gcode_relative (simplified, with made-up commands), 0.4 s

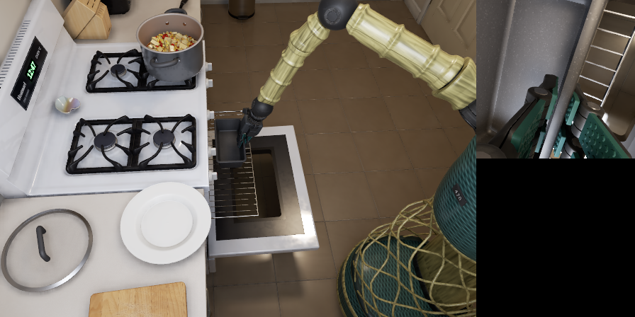R 752 -547 368, 34 0 -94, -94 0 -34, 9. Camera 866 453 1628, -6 -58 -81, -100 7 2

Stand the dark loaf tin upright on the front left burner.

G91 G1 X-17.5 Y21.5 Z87.2 A0.0 B0.0 C0.0 S0.0
